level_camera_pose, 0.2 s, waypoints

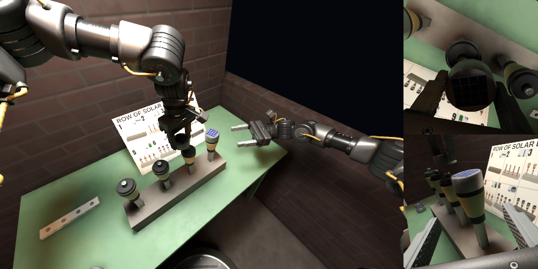R 147 438 425, -99 7 -13, -13 0 99, 80. L -72 374 342, -1 100 -1, -64 -1 -77, 58. Base. Camera 660, 0 71 70, 100 0 0
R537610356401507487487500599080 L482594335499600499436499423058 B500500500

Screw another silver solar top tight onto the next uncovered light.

L487595335500600500446500416049
